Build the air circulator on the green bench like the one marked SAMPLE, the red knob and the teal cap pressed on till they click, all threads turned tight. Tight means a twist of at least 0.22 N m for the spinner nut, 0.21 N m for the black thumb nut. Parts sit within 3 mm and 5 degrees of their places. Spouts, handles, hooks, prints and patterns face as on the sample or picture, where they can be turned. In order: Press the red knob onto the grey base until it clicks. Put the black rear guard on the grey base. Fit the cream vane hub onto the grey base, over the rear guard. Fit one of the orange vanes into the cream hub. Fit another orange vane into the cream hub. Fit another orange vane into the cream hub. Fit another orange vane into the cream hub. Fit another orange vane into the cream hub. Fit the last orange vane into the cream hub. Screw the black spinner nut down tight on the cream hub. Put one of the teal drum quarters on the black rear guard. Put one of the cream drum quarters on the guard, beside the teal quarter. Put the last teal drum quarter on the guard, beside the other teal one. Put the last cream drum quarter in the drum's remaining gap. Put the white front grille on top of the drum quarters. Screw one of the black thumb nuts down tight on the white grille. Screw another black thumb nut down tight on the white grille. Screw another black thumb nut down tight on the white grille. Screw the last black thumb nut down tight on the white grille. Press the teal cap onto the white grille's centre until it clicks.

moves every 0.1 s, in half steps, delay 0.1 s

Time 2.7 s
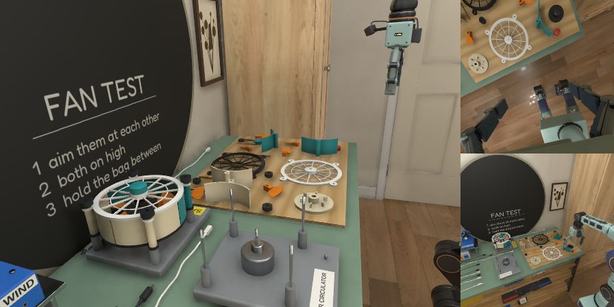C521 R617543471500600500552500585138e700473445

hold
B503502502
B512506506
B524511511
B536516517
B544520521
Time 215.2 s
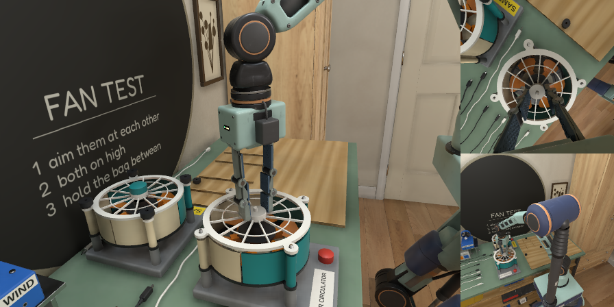C521 R508572369500600500586500551036e582457384

R500506500
R500504500
hold
hold
hold
R500500500500500500513
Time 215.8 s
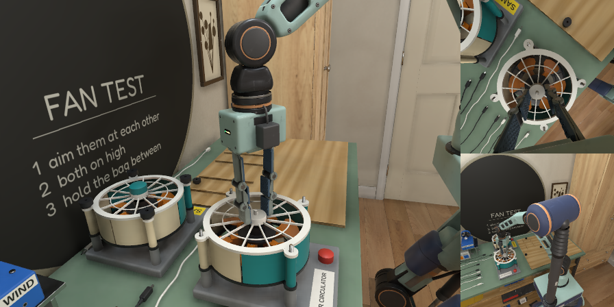C521 R508573369500600500586500551036e581458383

hold
hold
hold
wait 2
R500492500
R500478500
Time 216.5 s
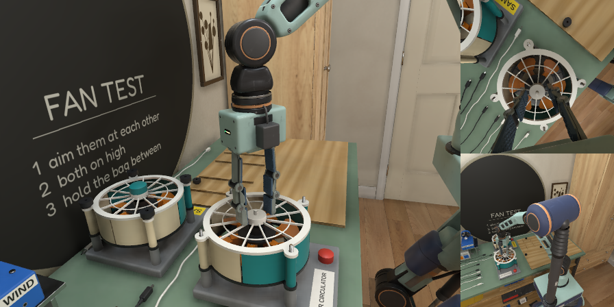C521 R508572369500600500586500551049e581457384

R499466506500498500492
R495462516
R484468537500494500500
R470480569500486500500
R462494589502482501500
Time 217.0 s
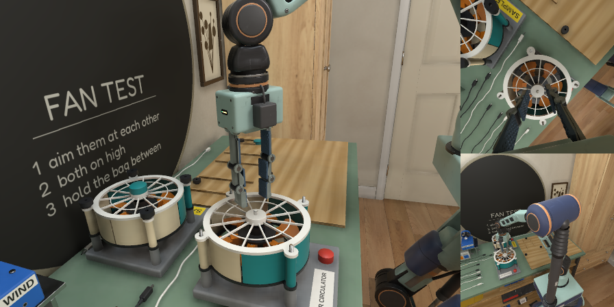C521 R505564378500600500583500556041e583456388

R459504599501482503500
R459510599501480503500
R459516599501480503500
R459520599502482501500
R459522599503482502500
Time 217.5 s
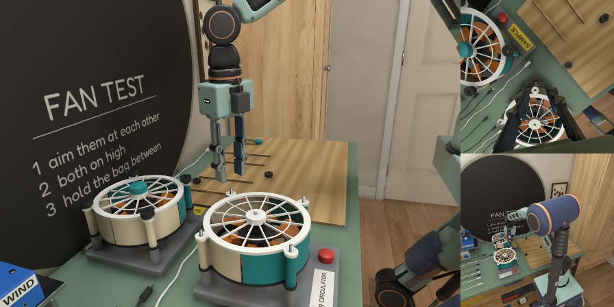C521 R495566402498600500573501569041e574462399

R460524597502480504500
R461524596502480504500
R461526596502482504500
R458528596502482504500
R460530597502482504500
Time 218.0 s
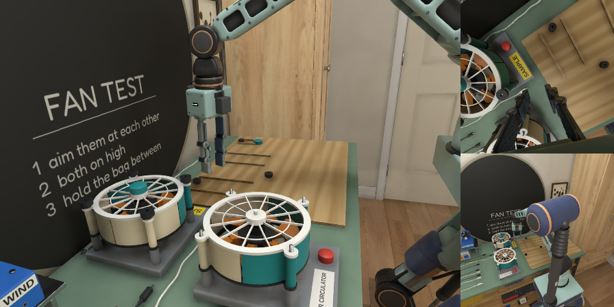C521 R482574432496600501557501582041e565473412

R461532596503482502500
R461536596503482502500
R460538593502482504500
R463544592502482504500
R465548586501482503500
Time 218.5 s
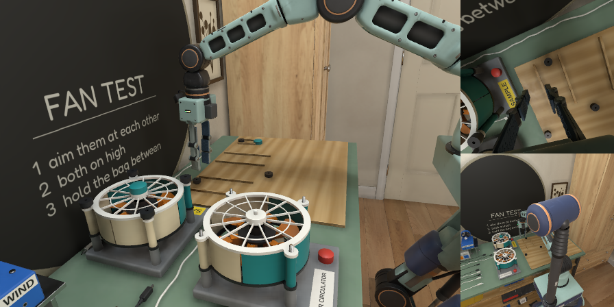C521 R473582456495600502544500590041e556493427

R469550570501486503500
R479548546502492504500
R489536522503496502500
R496524507
R499514502
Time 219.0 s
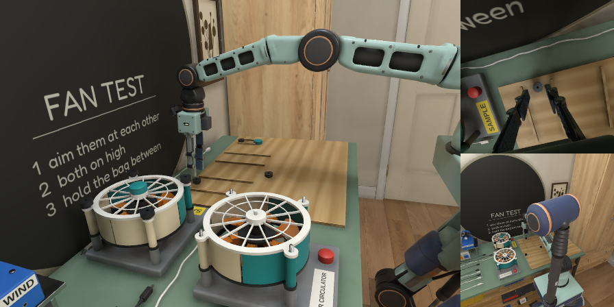C521 R468595469494600503535500594041e552513433

R497506501
R498504499
hold
R500500500
hold
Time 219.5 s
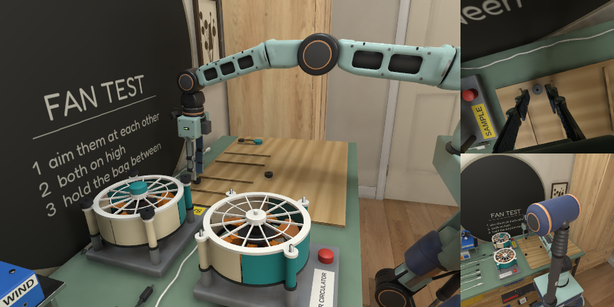C521 R468596469493600503535499594041e552513433

hold
R500510500
R500522500500502500500
R500524500
R500518500
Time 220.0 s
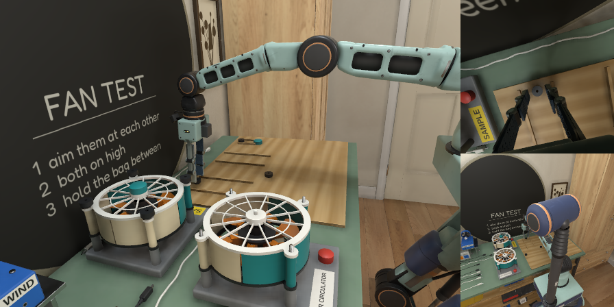C521 R468600469493600503536499593041e552515433

R500510500
R500506500
R500504500
hold
R500500500500500500460
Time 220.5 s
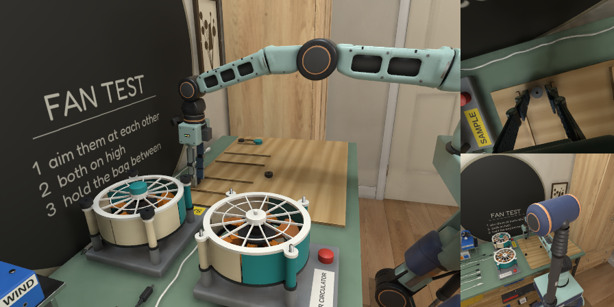C521 R468602469493600503536499593041e552516433

hold
hold
hold
hold
hold
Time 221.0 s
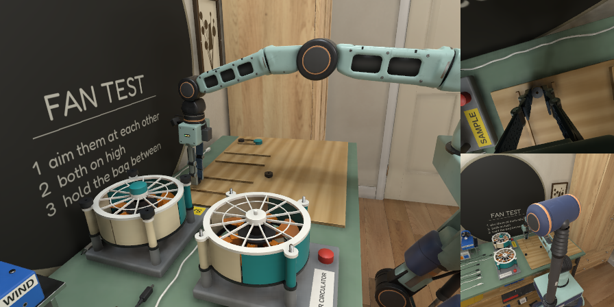C521 R468602469493600503536499593026e552516433

hold
hold
R498486499
R500472496500494500500
R510456476501476498500
R520448451504456498500
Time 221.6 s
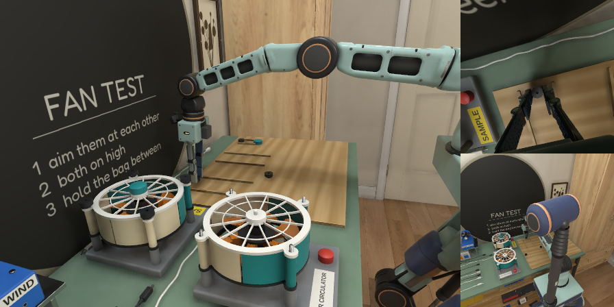C521 R468598468493600503531499595026e552509432

R528444430505436496500
R535450418503424495500
R537456415504420493500
R537458412504420493500
R536460410504418493500
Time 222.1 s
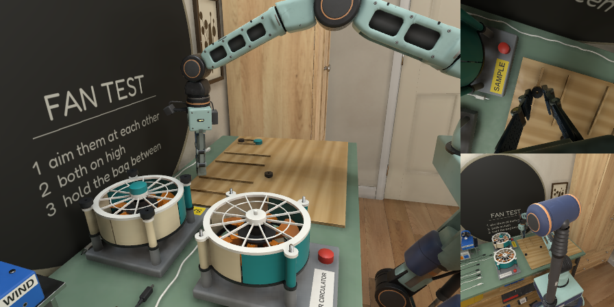C521 R476584448495600504466495594026e561483424

R537464415502418492500
R537466415501418494500
R537468412501418494500
R535468414501420494500
R537470412500418493500
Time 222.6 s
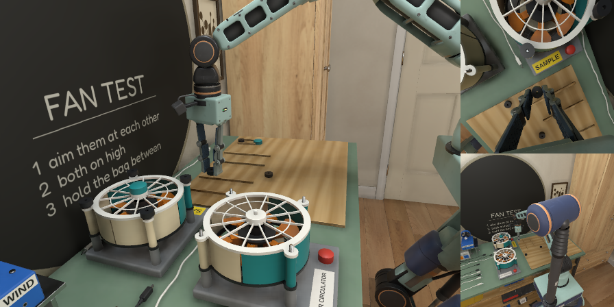C521 R486574424497600504409496542026e569469418

R535472414500420493500
R534472416501420494500
R535474414501418494500
R538474413500420493500
R538476413499418495500
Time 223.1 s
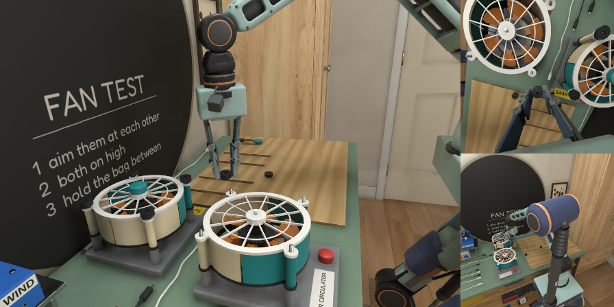C521 R496567400500600504406501466026e575462413

R535478414499418495500
R535480414498420492500
R535480414497420493500
R537484415497420493500
R537486415497420493500
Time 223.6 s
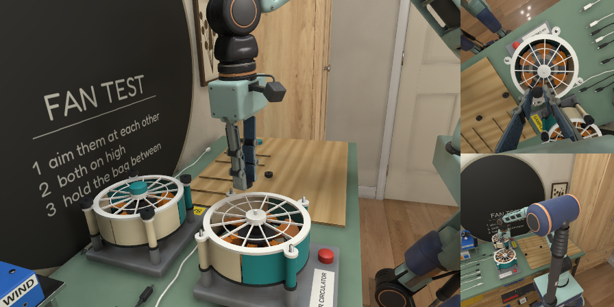C521 R506561376503600504458505410026e577460409

R535490414497418493500
R534492416496420495500
R535500414494420494500
R533510422496426495500
R524524440496446495500
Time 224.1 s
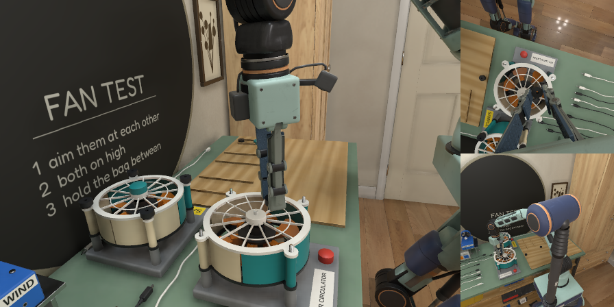C521 R517560350505600505540502408026e573463405

R516532463498466496500
R508528484498484499500
R502520497
R502512501
R500506500500500500500
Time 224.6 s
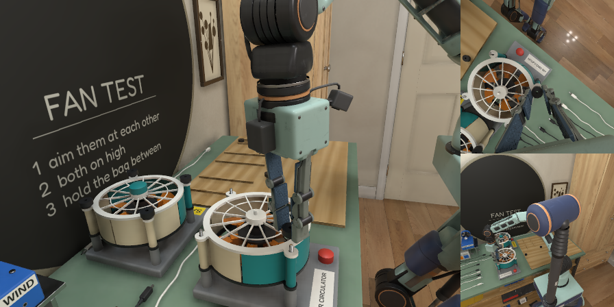C521 R519566345506600504554501416026e569466403

R498502499
hold
hold
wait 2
R502506501
R502512501499500502500
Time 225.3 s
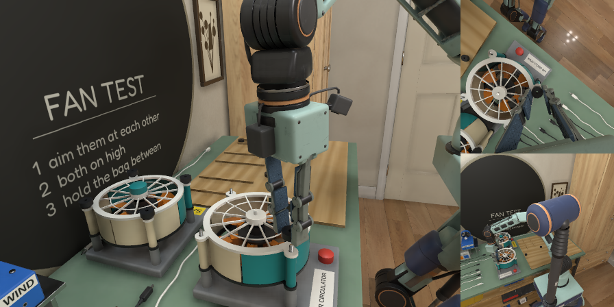C521 R519566345506600505554501416026e569467403

R500514500
R500512500
R500512500
R500510500
R500508500
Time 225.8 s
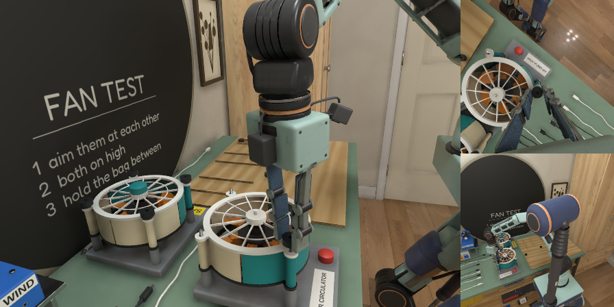C521 R519570345505600504554501416026e568467403

R500506500
R500504500
hold
hold
R499500502500520500500
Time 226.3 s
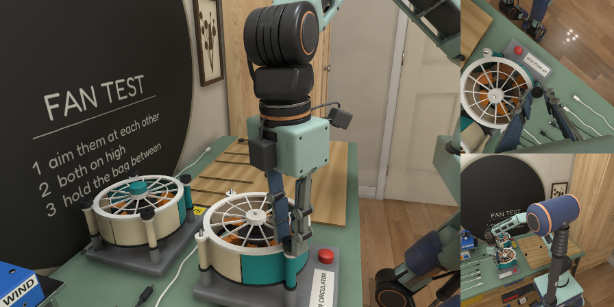C521 R519571345505600504554501416026e568468403

R499500502500544500500
R499500502500574500500
R499500502500600500500
R499500502500610500500
R499500502500612500500
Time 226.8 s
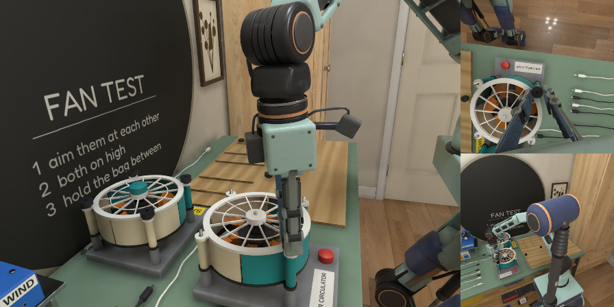C521 R519571345506600499482500402026e572464400

R501500503500616500500
R501500503500614500500
R502500501500612500500
R502500501500616500500
R502500501501614498500
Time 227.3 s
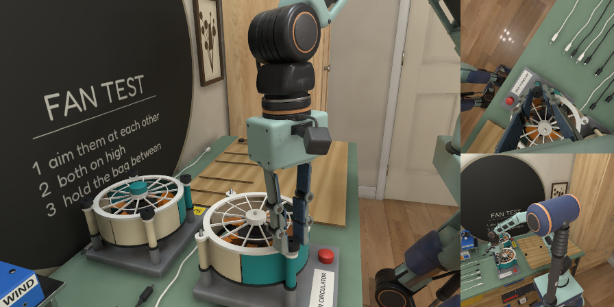C521 R519571345502600494404500471026e579458394

R502500501501616498500
R502500501503614499500
R502500501501616498500
R502500501501614498500
R500500500500616500500
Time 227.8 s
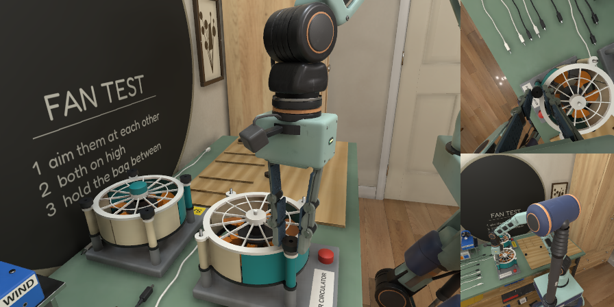C521 R519571345495600497439500579026e586454386

R501500498500614500500
R501500498501614498500
R500500500500614500500
R500500500500616500500
R500500500500614500500
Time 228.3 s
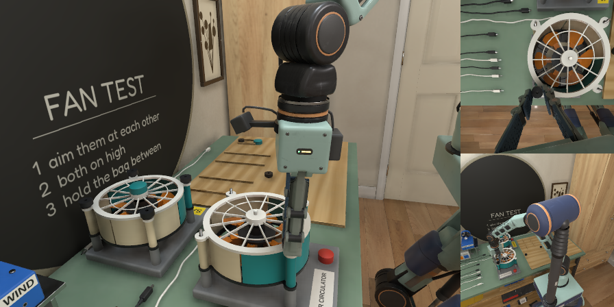C521 R519571345495600502532500595026e589454376

R500500500500616500500
R500500500500616500500
R500500500502616501500
R500500500502616501500
R500500500500614500500
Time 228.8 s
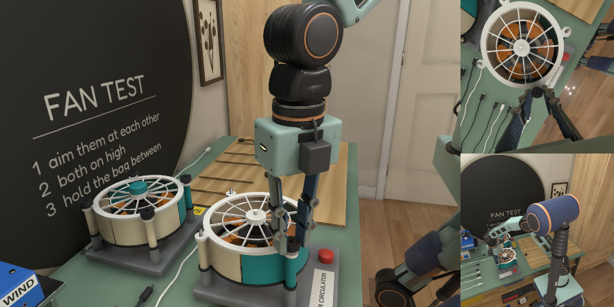C521 R519571345499600506599500514026e590457367

R500500500500616500500
R500500500503616499500
R499500502501614498500
R499500502500610500500
R499500502500594500500
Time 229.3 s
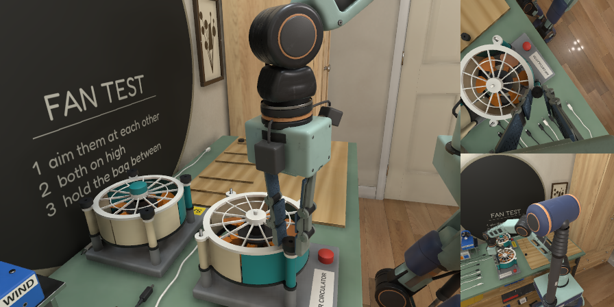C521 R519571345505600502551499414026e590460361

R500500500500572500500e508512472
R500500500500540500500
hold
R500500500500502500500
hold
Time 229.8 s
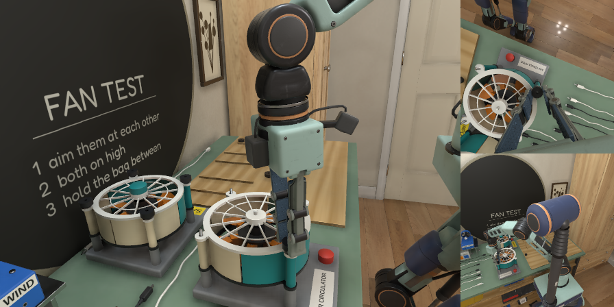C521 R519571345506600501527499404026e592461357

hold
R500500500500500500513
hold
hold
hold
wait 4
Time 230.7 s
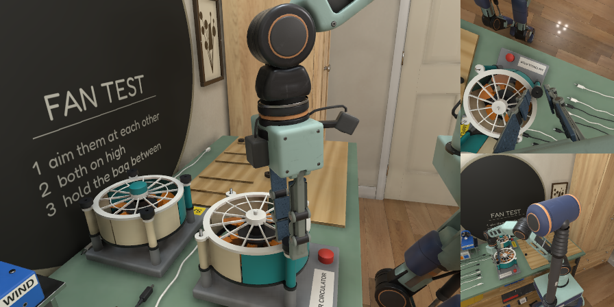C521 R519571345506600501527499404039e592461357

R500500500500496500500
R500500500500480500500
R500500500498460499500
R499500502496432500500
R500500500494406499500
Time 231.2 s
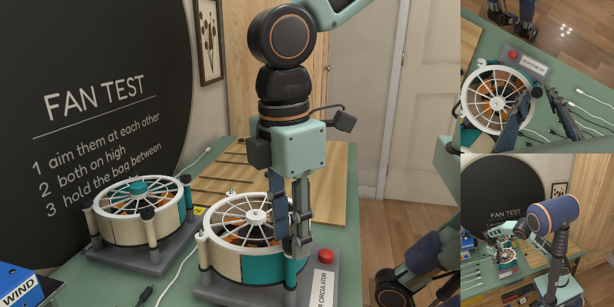C521 R519571345506600501556498417039e591461359

R500498500493396500500
R500500500495392501500
R502500501495392501500
R500500500495390501500
R502500501495390501500
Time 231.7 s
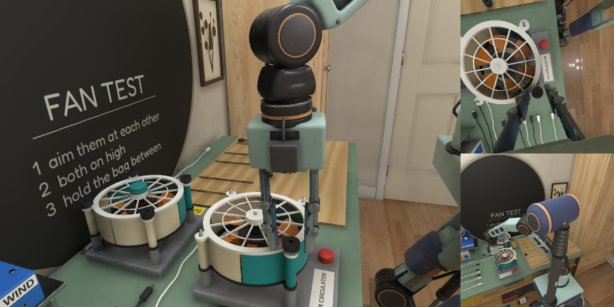C521 R519571345503600501600497505039e589458367

R500500500496390502500
R500500500496390502500
R502500501496390502500
R502500501499390502500
R500500500499390502500
